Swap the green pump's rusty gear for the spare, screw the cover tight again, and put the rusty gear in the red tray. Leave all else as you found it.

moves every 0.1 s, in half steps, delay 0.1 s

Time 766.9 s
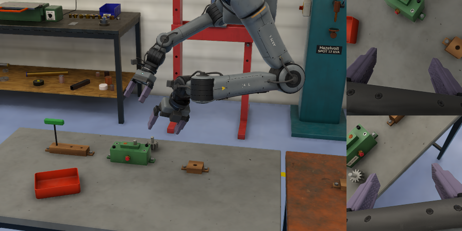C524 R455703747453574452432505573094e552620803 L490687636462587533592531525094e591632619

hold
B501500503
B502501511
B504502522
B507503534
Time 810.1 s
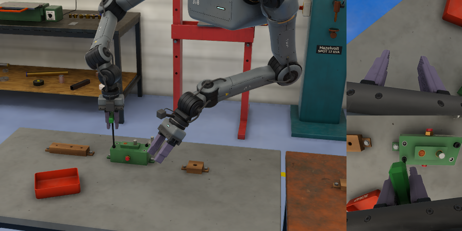C524 R440706679500600500599500511022e437602746 L483700608443578474458500591052e597635649

R500498500500394500500
R500498500500394500500
R500500500500394500500e486482489
R500500500500394500500
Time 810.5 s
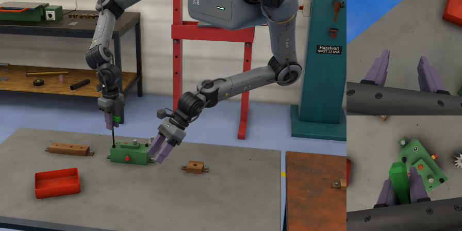C524 R440706679500600500560500580022e435600744 L483700608443578474458500591052e597635649

R500498500500394500500
R500498500500394500500
R500498500500394500500
R500498500500394500500
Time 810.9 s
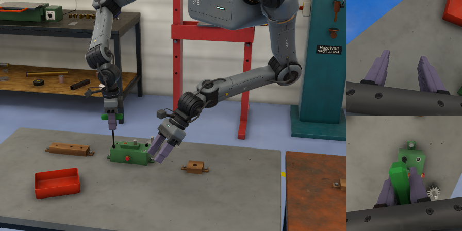C524 R440706679500600500483500599022e433596742 L483700608443578474458500591052e597635649

R500498500500394500500e488482486
R500498500500394500500
R500500500500394500500
R500500500500394500500
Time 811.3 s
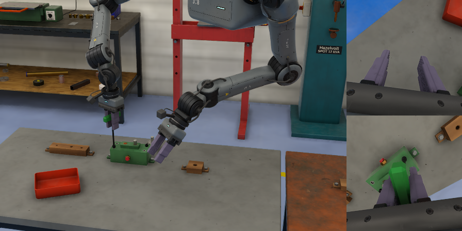C524 R440706679500600500417500555022e430593739 L483700608443578474458500591052e596635649

R500498500500394500500
R500498500500394500500
R500498500500398500500e489482484
R500498500500418500500
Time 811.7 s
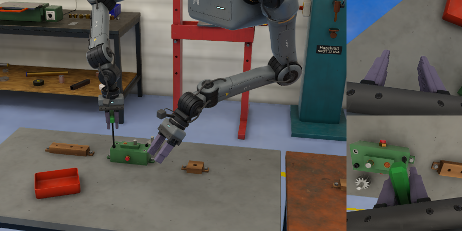C524 R440706679500600500403500477022e428590737 L483700608443578474458500591052e596635649

R500498500500440500500
R500494500500468500500
R500488500500494500500
R500490500500522500500
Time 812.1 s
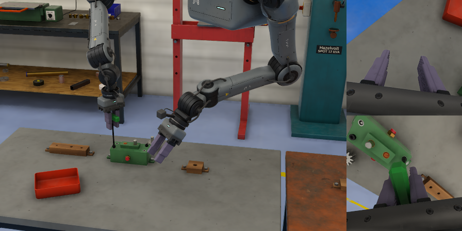C524 R440705679500600500424500435022e427587735 L483700608443578474458500591052e596635649

R500494500500548500500
R500498500500574500500
R500500500500594500500
R498500499500604500500e507512509
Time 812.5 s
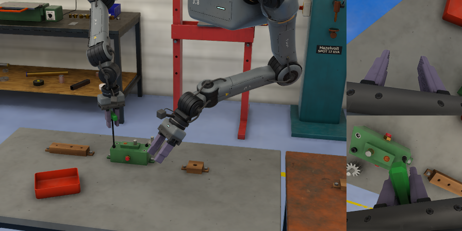C524 R440704679500600500406500465022e428588737 L483700608443578474458500591052e596635649

R498498499500606500500
R499498502500606500500
R501500503500606500500
R500500500500606500500
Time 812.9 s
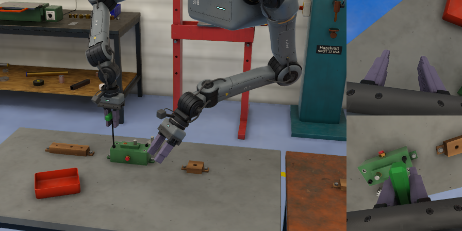C524 R440704679500600500410500543022e430591740 L483700608443578474458500591052e597635649

R498500499500606500500
R500500500501606498500
R500500500501604498500e507510504
R500498500502606501500
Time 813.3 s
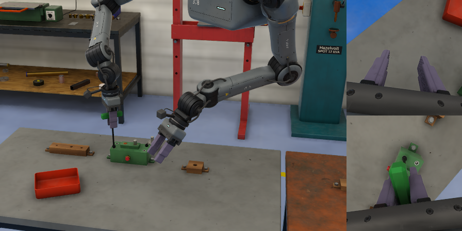C524 R440704679500600500470500595022e432595742 L483700608443578474458500591052e597635649

R500498500502606501500
R502500501500606500500
R500500500500606500500
R500500500500606500500e508508507
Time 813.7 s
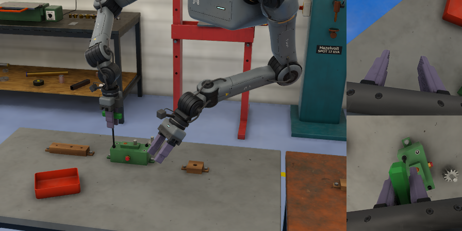C524 R440704679500600500549500587022e434598744 L483700608443578474458500591052e596635649

R500500500500604500500
R498498499500606500500
R500500500500606500500
R500500500500606500500
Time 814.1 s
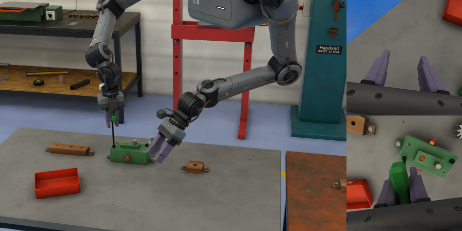C524 R440704679500600500597500525022e436601745 L483700608443578474458500591052e596635649

R502500501500606500500
R500498500500606500500e507510504
R500498500500606500500
R500500500500606500500
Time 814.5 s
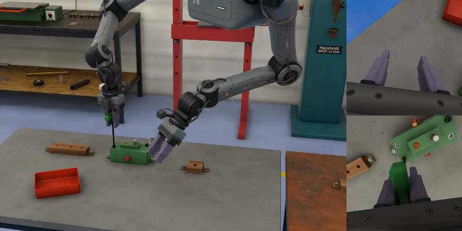C524 R440704679500600500584500446022e439604747 L483700608443578474458500591052e596635649

R501500498500602500500
R500500500500582500500
R500500500500558500500
R500502500500532500500
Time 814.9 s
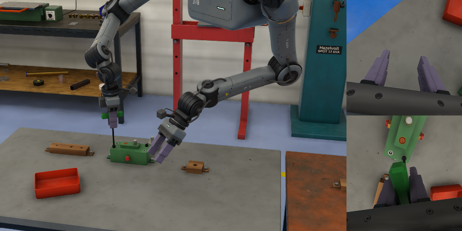C524 R440704679500600500526500403022e441607748 L483700608443578474458500591052e597635649

R500506500
R498508499
R500506500
hold
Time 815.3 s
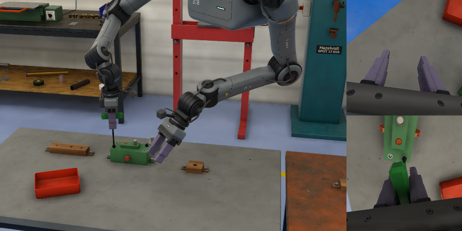C524 R440705679500600500512500401022e442608748 L483700608443578474458500591052e597635649

R500500500
hold
hold
R500500500500478500500e492492498
R500500500500450500500
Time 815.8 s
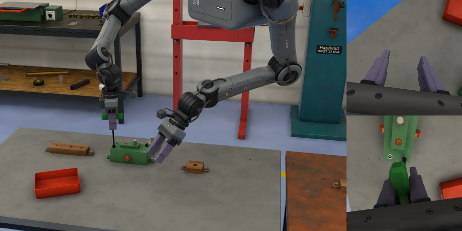C524 R440706679500600500514500401022e442608748 L483700608443578474458500591052e597635649

R500498500500424500500
R500498500500404500500
R500498500500396500500
R500498500500394500500
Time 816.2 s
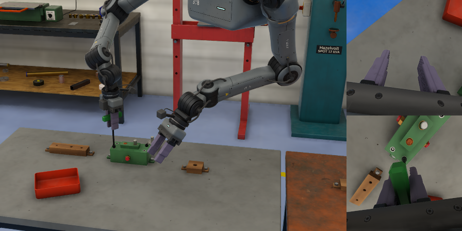C524 R440706679500600500570500428022e440606747 L483700608443578474458500591052e597635649

R500498500500394500500e485482491
R500498500500394500500
R500498500500394500500
R500498500500394500500
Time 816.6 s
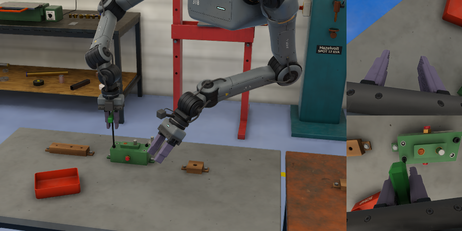C524 R440706679500600500600500502022e437602746 L483700608443578474458500591052e597635649

R500498500500394500500
R500498500500394500500e486482489
R500498500500394500500
R500500500500394500500
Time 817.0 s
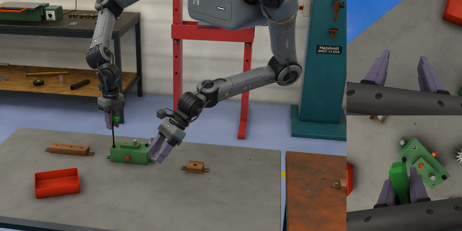C524 R440706679500600500567500574022e435599744 L483700608443578474458500591052e597635649

R500500500500394500500
R500500500500394500500
R500498500500394500500
R500498500500394500500e488482486
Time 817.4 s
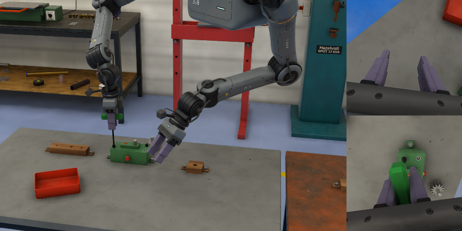C524 R440706679500600500492500600022e433596742 L483700608443578474458500591052e597635649

R500498500500394500500
R500498500500394500500
R501500498500394500500
R501500498500394500500
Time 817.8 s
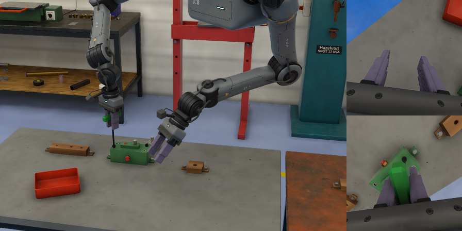C524 R440705679500600500422500562022e430593740 L483700608443578474458500591052e596635649

R500500500500394500500e488482486
R500498500500396500500
R500498500500396500500
R500498500500398500500
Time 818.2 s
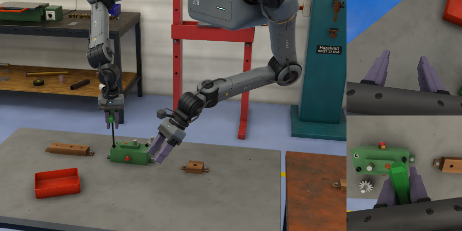C524 R440705679500600500401500486022e428589736 L483700608443578474458500591052e597635649

R500498500500416500500
R500498500500440500500
R500494500500468500500
R500488500500494500500
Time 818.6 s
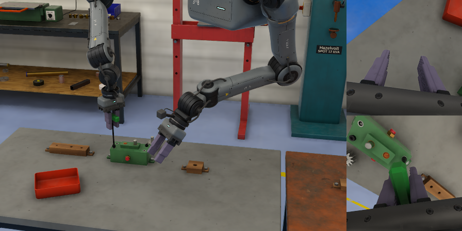C524 R440705679500600500424500435022e426587734 L483700608443578474458500591052e597635649

R500490500500522500500
R500494500500546500500e501500505
R500498500500574500500
R498498499500596500500
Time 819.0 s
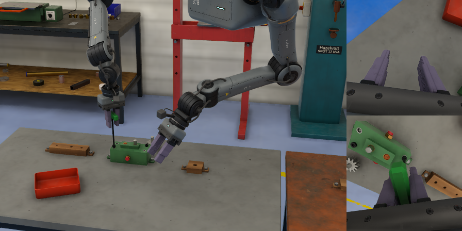C524 R440704679500600500411500455022e426586735 L483700608443578474458500591052e597635649

R500500500500604500500
R500500500500606500500
R499500502500606500500
R499500502500606500500e507510509
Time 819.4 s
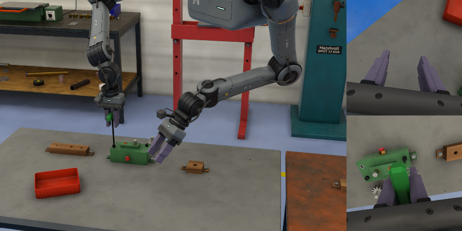C524 R440704679500600500406500533022e429590738 L483700608443578474458500591052e596635649

R500500500500606500500
R498498499500606500500
R500498500500606500500
R500500500500606500500
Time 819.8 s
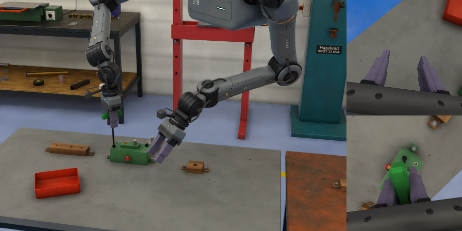C524 R440704679500600500459500591022e430593741 L483700608443578474458500591052e597635649

R500500500500604500500
R499500502500604500500e507510504
R499500502500606500500
R500498500500606500500
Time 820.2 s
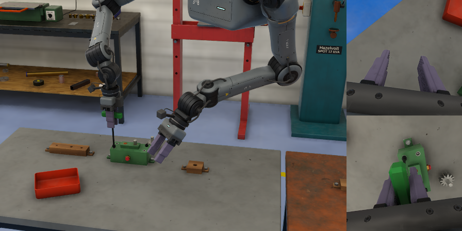C524 R439704679500600500538500592022e433596743 L483700608443578474458500591052e597635649

R503498499501606498500
R501500498500606500500
R500500500500606500500
R500500500500606500500e509510505
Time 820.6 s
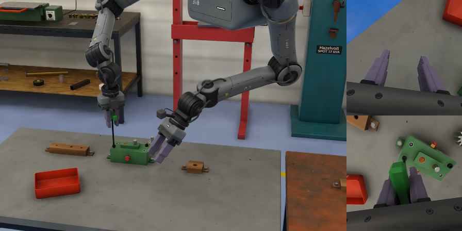C524 R440704679500600500594500535022e435599745 L483700608443578474458500591052e597635649

R500498500500606500500
R500498500500604500500
R500500500500604500500
R500500500500606500500
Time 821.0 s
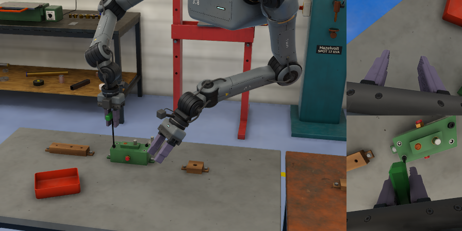C524 R440704679500600500590500456022e437602746 L483700608443578474458500591052e596635649

R500500500500606500500e507508504
R500500500500602500500
R498498499500584500500
R500500500500560500500
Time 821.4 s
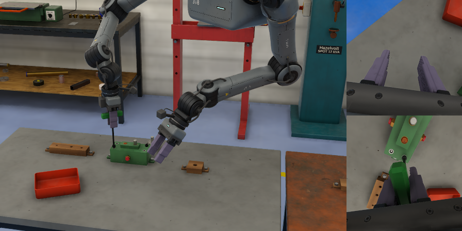C524 R440704679500600500533500406022e439605747 L483700608443578474458500591052e596635649

R500504500500532500500
R500506500
R501506498
R501506498
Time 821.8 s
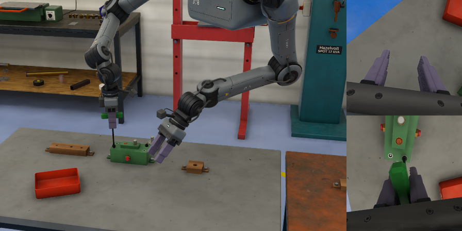C524 R440705679500600500513500401022e441606747 L483700608443578474458500591052e596635649

R500504500
hold
hold
R500500500500478500500
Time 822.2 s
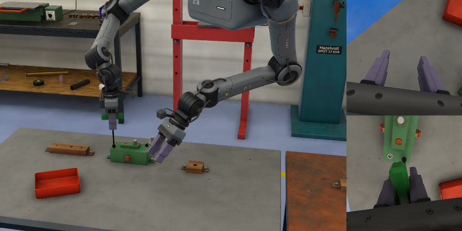C524 R440705679500600500513500401022e441607747 L483700608443578474458500591052e596635649

R500500500500450500500
R500498500500424500500
R500498500500404500500
R500498500500396500500e484482493
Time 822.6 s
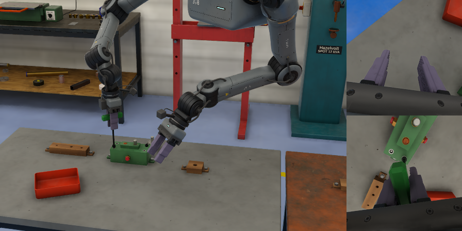C524 R440705679500600500555500417022e440605747 L483700608443578474458500591052e596635649

R500498500500396500500
R500498500500394500500
R500498500500394500500
R500498500500394500500
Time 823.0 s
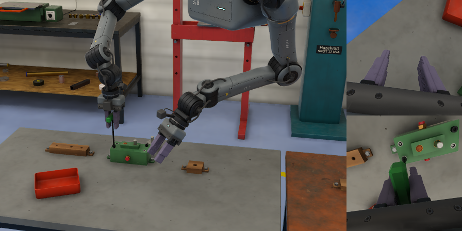C524 R440705679500600500598500482022e437602746 L483700608443578474458500591052e597635649

R500498500500394500500e486482489
R498498499500394500500
R498498499500394500500
R500498500500394500500
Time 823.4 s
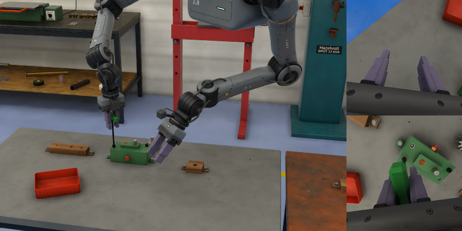C524 R440705679500600500580500560022e434599744 L483700608443578474458500591052e597635649

R500498500500394500500
R500498500500394500500
R500500500500394500500e487480487
R500500500500394500500
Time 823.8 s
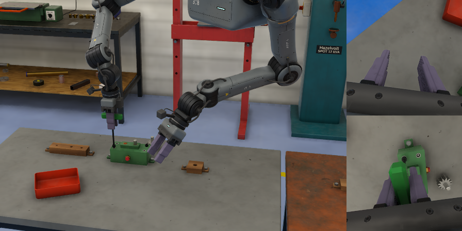C524 R440705679500600500511500599022e432596742 L483700608443578474458500591052e597635649

R500498500500394500500
R500498500500394500500
R500498500500394500500
R500498500500394500500
